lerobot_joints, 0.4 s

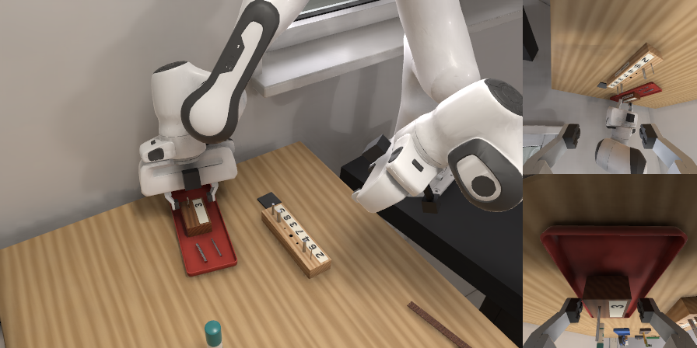R joints -36 23 15 127 25 34 -114, 579 -532 841, 11 31 -94, -94 34 0, 62. L joints 37 23 24 119 -31 5 19, 370 -252 977, 23 -54 -81, 92 39 0, 68. Camera 913 140 1554, -46 -60 -66, -79 61 0
{"right_j1.pos": -36.3, "right_j2.pos": 23.1, "right_j3.pos": 14.8, "right_j4.pos": 126.5, "right_j5.pos": 24.5, "right_j6.pos": 34.3, "right_j7.pos": -113.6, "right_grip.pos": 78, "left_j1.pos": 36.9, "left_j2.pos": 23.0, "left_j3.pos": 23.6, "left_j4.pos": 118.9, "left_j5.pos": -30.7, "left_j6.pos": 4.9, "left_j7.pos": 18.7, "left_grip.pos": 85}

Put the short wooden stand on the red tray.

{"right_j1.pos": -36.7, "right_j2.pos": 14.6, "right_j3.pos": 14.5, "right_j4.pos": 126.3, "right_j5.pos": 23.4, "right_j6.pos": 43.1, "right_j7.pos": -110.4, "right_grip.pos": 78, "left_j1.pos": 36.9, "left_j2.pos": 23.0, "left_j3.pos": 23.6, "left_j4.pos": 118.8, "left_j5.pos": -30.7, "left_j6.pos": 5.0, "left_j7.pos": 18.7, "left_grip.pos": 85}
